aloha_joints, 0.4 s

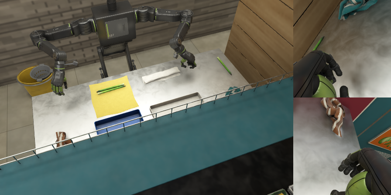R joints 95 89 -90 117 -120 74 -120, 434 -458 966, 1 -1 -100, 87 -49 2, 42, tips 15 18 125, 21 75 126, 4 75 125, -13 76 122, -27 78 109. L joints 91 65 -93 108 -127 94 -80, 489 394 927, 0 0 -100, -53 -85 0, 11, tips 17 -28 106, 18 -66 108, 7 -43 74, -10 -40 66, -22 -39 60. Torso joints 378. Base. Camera 1621 -279 2164, -61 19 -77, 33 94 -2
[1.580, 1.136, -1.626, 1.884, -2.215, 1.649, -1.390, 0.12, 0.017, -0.028, 0.106, 0.018, -0.066, 0.108, 0.007, -0.043, 0.074, -0.010, -0.040, 0.066, -0.022, -0.039, 0.060, 1.661, 1.555, -1.578, 2.039, -2.099, 1.293, -2.089, 0.43, 0.015, 0.018, 0.125, 0.021, 0.075, 0.126, 0.004, 0.075, 0.125, -0.013, 0.076, 0.122, -0.027, 0.078, 0.109, 0.378, 0.000, 0.000, 0.000]

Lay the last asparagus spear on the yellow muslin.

[1.562, 1.211, -1.611, 1.691, -2.227, 1.591, -1.463, 0.12, 0.017, -0.027, 0.107, 0.018, -0.066, 0.108, 0.007, -0.043, 0.074, -0.010, -0.041, 0.065, -0.021, -0.039, 0.059, 1.661, 1.555, -1.578, 2.039, -2.099, 1.294, -2.089, 0.44, 0.015, 0.019, 0.125, 0.021, 0.075, 0.126, 0.004, 0.075, 0.126, -0.013, 0.076, 0.122, -0.027, 0.078, 0.109, 0.378, 0.000, 0.000, 0.000]
